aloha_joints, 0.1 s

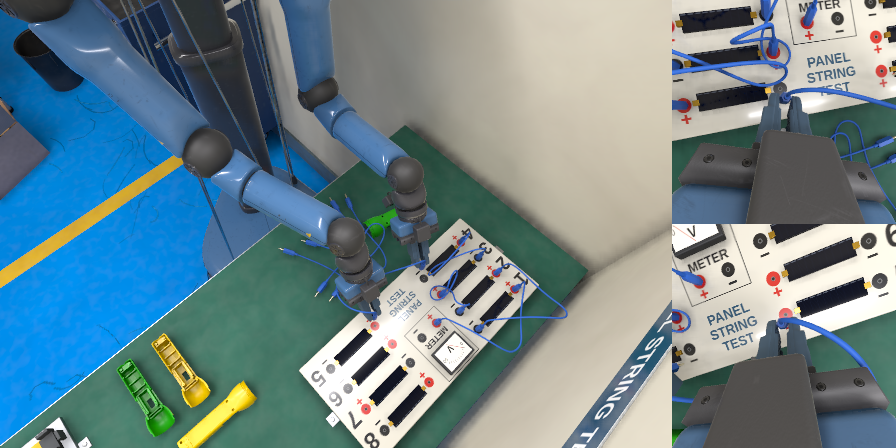R joints -41 37 51 -15 -62 31, 614 176 90, 48 12 -87, 24 -97 0, 12. L joints 18 -2 104 9 -67 -14, 536 329 87, 58 4 -81, 8 -100 0, 12. Torso joints 738. Base. Camera 809 32 1011, -41 14 -90, 32 95 -1
[0.309, -0.037, 1.820, 0.149, -1.174, -0.248, 0.13, -0.710, 0.638, 0.897, -0.261, -1.077, 0.534, 0.13, 0.738, 0.000, 0.000, 0.000]

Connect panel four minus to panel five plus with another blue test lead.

[0.309, 0.000, 1.764, 0.150, -1.153, -0.254, 0.01, -0.702, 0.674, 0.800, -0.265, -1.014, 0.545, 0.00, 0.738, 0.000, 0.000, 0.000]
